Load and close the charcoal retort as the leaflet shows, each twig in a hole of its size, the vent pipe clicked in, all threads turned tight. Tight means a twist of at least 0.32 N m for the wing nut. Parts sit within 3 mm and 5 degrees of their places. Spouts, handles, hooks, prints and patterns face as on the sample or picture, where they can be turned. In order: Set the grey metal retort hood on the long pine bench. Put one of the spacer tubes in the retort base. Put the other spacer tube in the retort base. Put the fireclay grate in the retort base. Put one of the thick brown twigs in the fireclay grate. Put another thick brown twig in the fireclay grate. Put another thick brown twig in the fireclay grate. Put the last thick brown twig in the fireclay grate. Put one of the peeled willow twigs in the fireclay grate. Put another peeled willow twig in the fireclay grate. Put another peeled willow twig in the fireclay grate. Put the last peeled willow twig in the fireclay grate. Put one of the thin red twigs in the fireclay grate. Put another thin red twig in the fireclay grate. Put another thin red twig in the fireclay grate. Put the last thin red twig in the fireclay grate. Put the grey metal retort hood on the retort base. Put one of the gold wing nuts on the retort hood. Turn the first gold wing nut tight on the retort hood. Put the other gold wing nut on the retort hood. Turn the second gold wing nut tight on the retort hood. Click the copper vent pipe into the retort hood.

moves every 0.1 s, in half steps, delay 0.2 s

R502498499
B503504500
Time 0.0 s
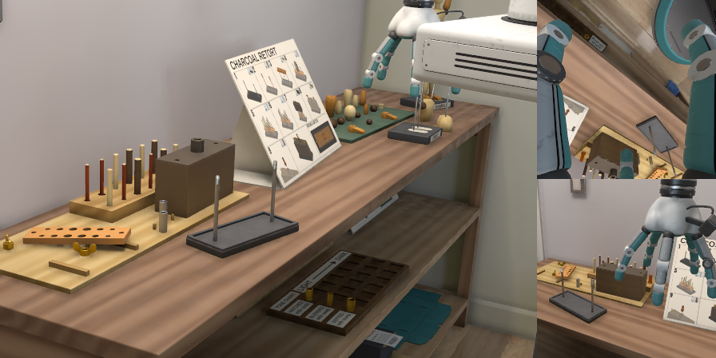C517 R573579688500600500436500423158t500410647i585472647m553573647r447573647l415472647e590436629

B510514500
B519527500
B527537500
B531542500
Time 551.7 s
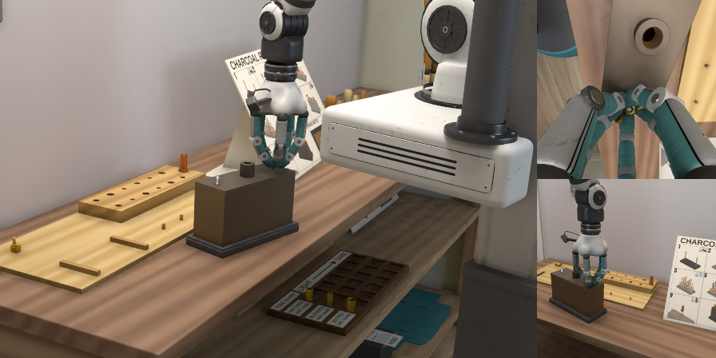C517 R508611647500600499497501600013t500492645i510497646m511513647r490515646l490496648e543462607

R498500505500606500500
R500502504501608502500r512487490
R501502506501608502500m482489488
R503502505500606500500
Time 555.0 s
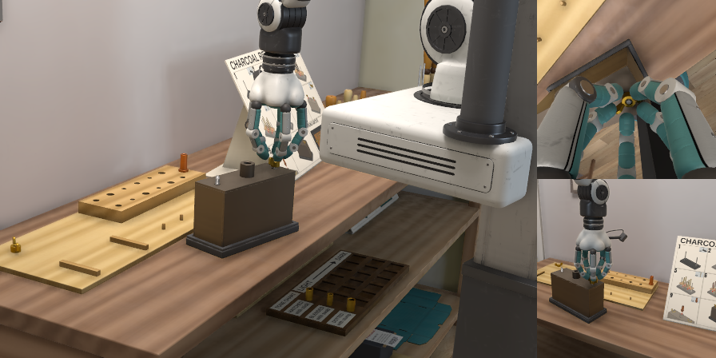C517 R507606649500600500584500446024t500480647i519494647m512516646r488517646l481493647e545460605

R501500497500408500500
R503498496500398500500
R505498496500396500500
R505498497500396500500
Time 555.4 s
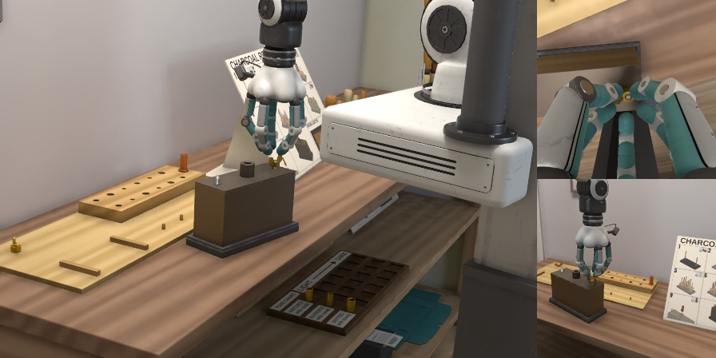C517 R506605649500600500600500493024t500480647i519494647m512516646r488516646l481493647e546459604

R504498498500396500500
R502498499500396500500
R504498498500394500500
R504498498500394500500
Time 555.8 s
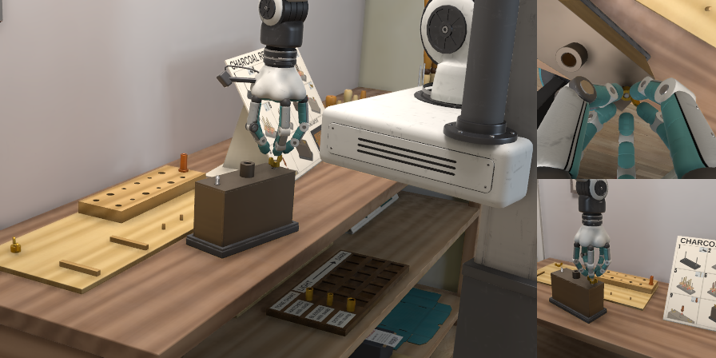C517 R507605648500600500576500565024t500480647i519494647m512516646r488516646l481493647e546459604

R504500498500396500500
R504500498500396500500
R504498498500394500500
R504498498500394500500
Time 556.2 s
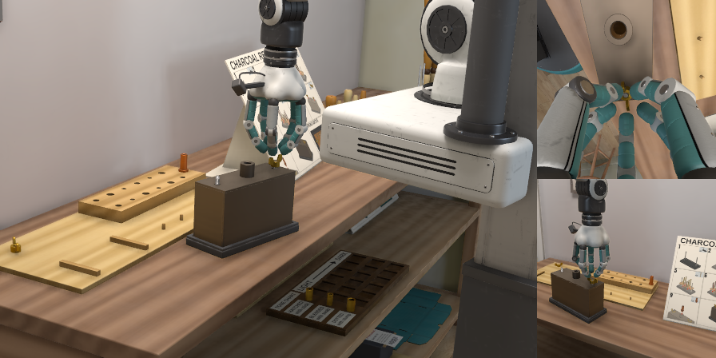C517 R507605648500600500507500600024t500480647i519494647m512516646r488516646l481493647e546459604

R504498498500396500500
R504498498500396500500
R504498498500394500500
R504498498500394500500
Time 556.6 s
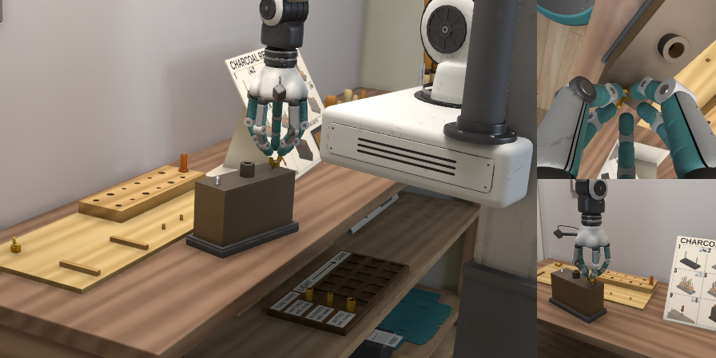C517 R507605648500600500434500575024t500480647i519494647m512516646r488516646l481493647e546459604

R504498500500396500500
R504498500500396500500
R506498499500396500500
R506498499500394500500
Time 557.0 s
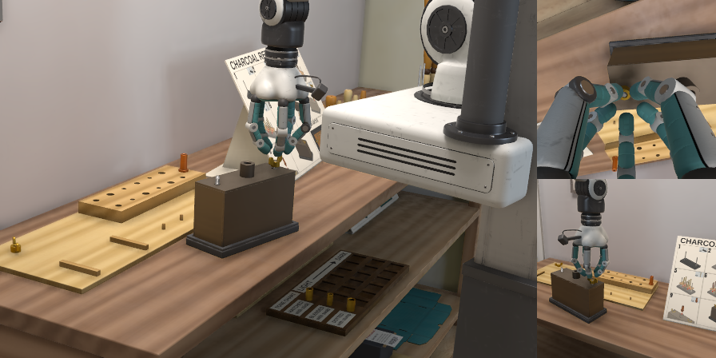C517 R508605647500600500400500507024t500480647i519494647m512516646r488516646l481493647e547459604

R504500500500394500500
R504500500500396500500
R505498502500396500500
R505498502500394500500
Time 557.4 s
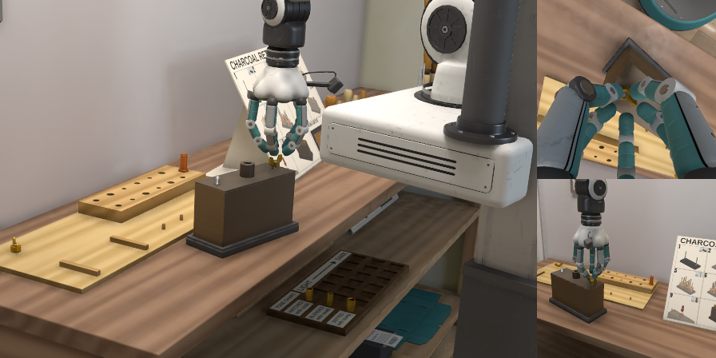C517 R508605647500600500425500434024t500480647i519494647m512516646r488516646l481493647e547459604

R505498502501394502500
R506498504501398502500
R505498502500432500500
R503498501500472500500
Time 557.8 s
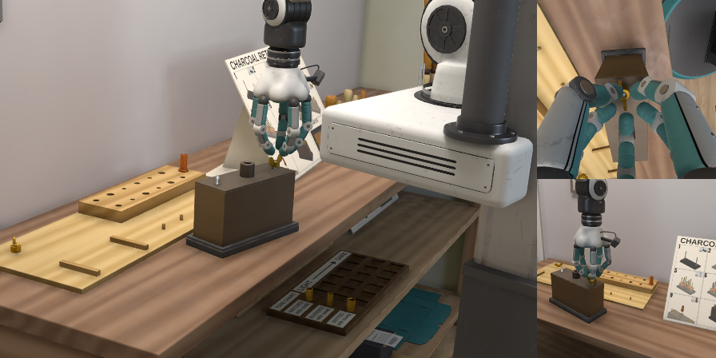C517 R509605648500600500495500400024t500480647i519494647m512516646r488516646l481493647e547459604

hold
hold
R504516498
R504532498500502500500
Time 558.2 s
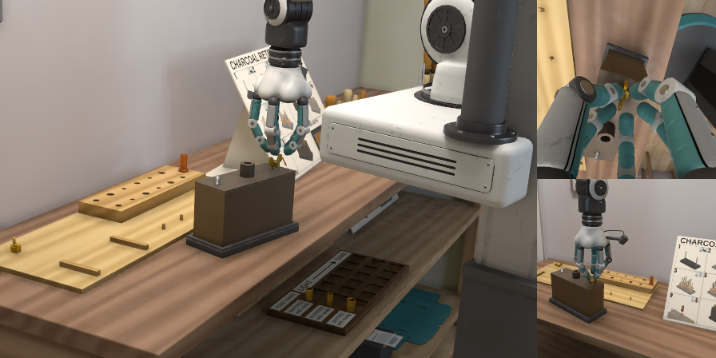C517 R509605648500600500526500403024t500480647i519494647m512516646r488516646l481493647e547459604

R502526499500508500500
R500510500500520500500
R501500497500554500500
R502500495500586500500
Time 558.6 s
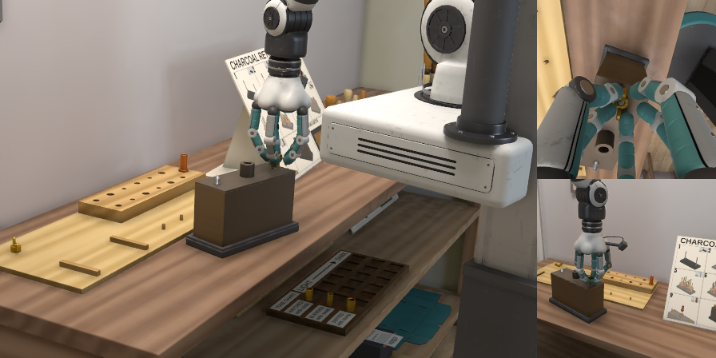C517 R509609648500600500523500403024t500480647i519494647m512516646r488516646l481493647e545461607

R500500496500600500500
R498500496500602500500
R498498496500604500500
R498498496500604500500r498499500
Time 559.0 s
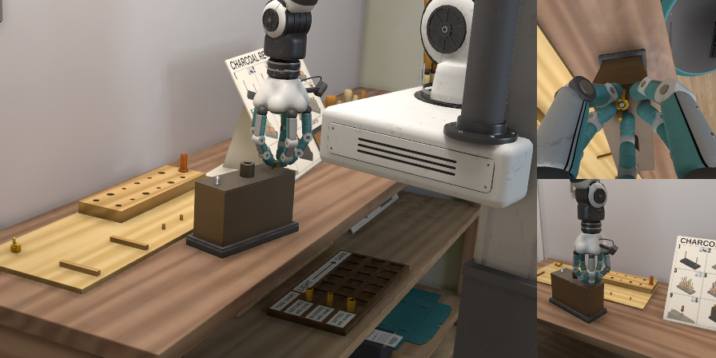C517 R509610647500600500460500409024t500480647i519494647m512516646r489517646l481493647e544461607

R496498497500604500500
R497500499500604500500r498498500
R496500500500602500500
R496498502500602500500
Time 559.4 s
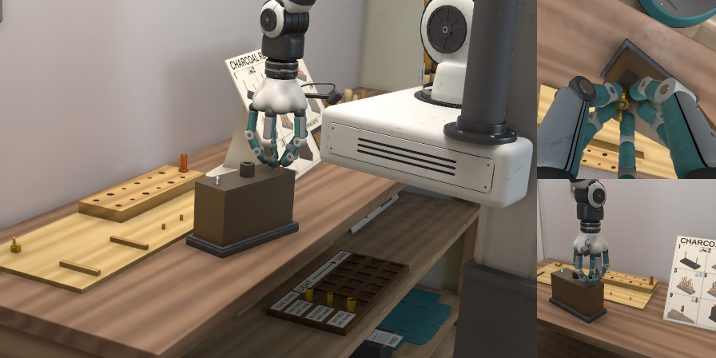C517 R508610647501600500411500454024t500480647i519494647m512516646r489517646l481493647e544461606

R499498503500604500500r498499501
R499498503501606502500l500501500
R500498504501608502500t500501500
R500500504500608500500r498500500
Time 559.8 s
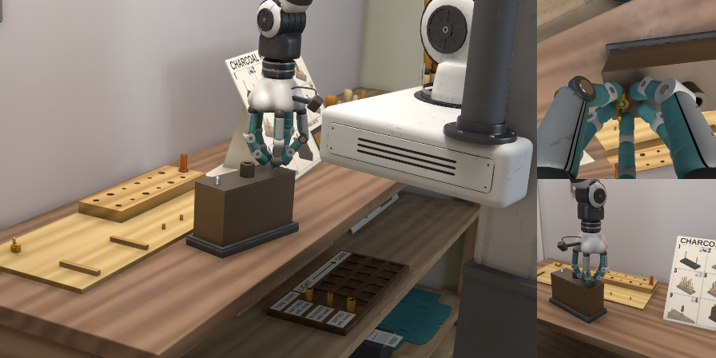C517 R507610647501600500408501539024t500479647i519494647m512516646r489516647l481493647e543461607

R500500504500608500500t500502499
R503498505500608500500
R503498505500608500500
R503500505500608500500
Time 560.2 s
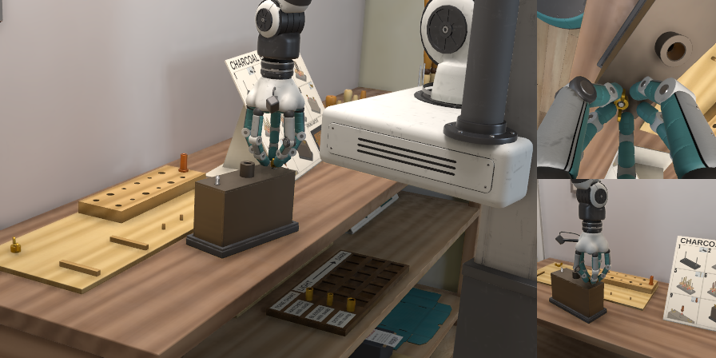C517 R506610648500600500455500589024t500480647i519494647m512516646r488516647l481494647e543462607

R505498506501608502500r498499500
R507498506501608502500
R506498504500608500500
R505500502500608500500
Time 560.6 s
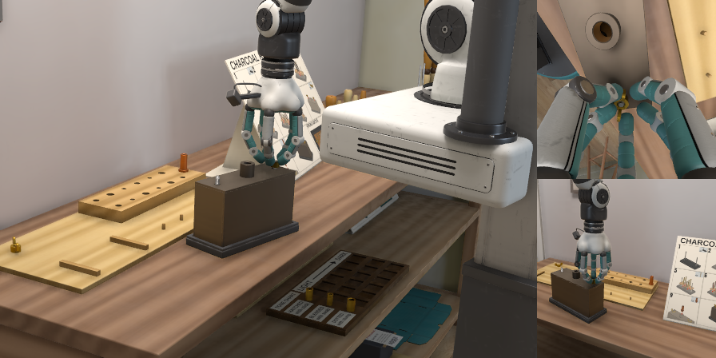C517 R507610649500600500534500594024t500480646i519494647m512516646r488516647l481494647e543462608

R507500501500606500500t500501500r499500500
R509498500501604502500l500499500
R508498498501602502500
R508498498500602500500r500499500
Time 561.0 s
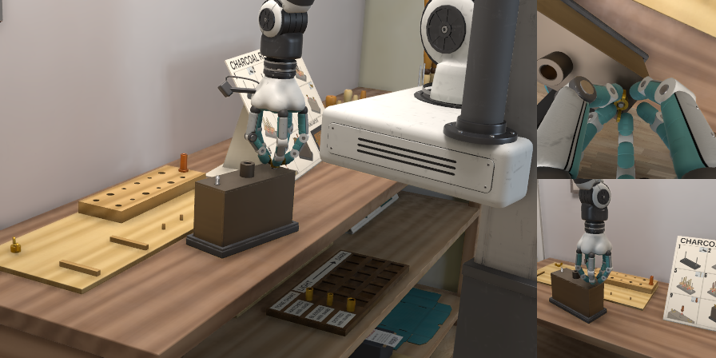C517 R507610650500600500591500540024t500481646i519494647m512516646r487516647l481494647e544462608

R507500497500604500500
R506500495500598500500
R505498497500564500500r501499499
hold
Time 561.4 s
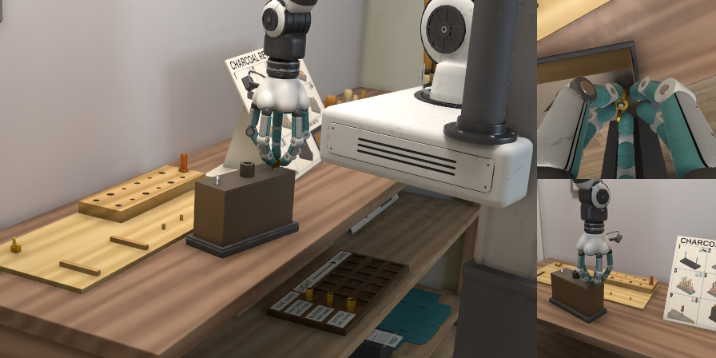C517 R509610650499600500594501465024t500480647i519494647m512516646r487516647l481493647e544461608

R502498499500504500500t500500499
Rl500501500
hold
R503482501500492500500
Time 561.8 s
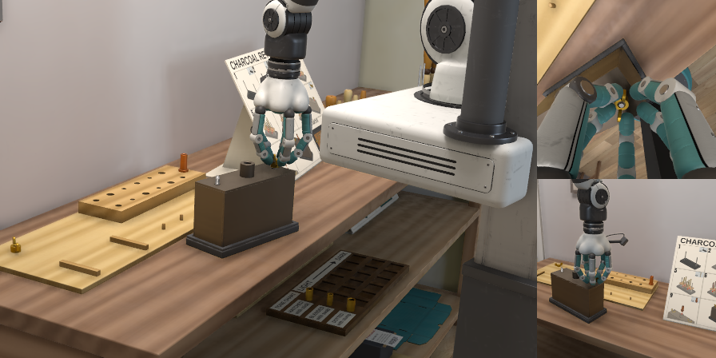C517 R509610649500600500580500440024t500480646i519494647m512516646r489516646l481493647e545461608

R503466501500482500500
R502470499500472500500t500500501
R502486499500462500500
R498496501500438500500
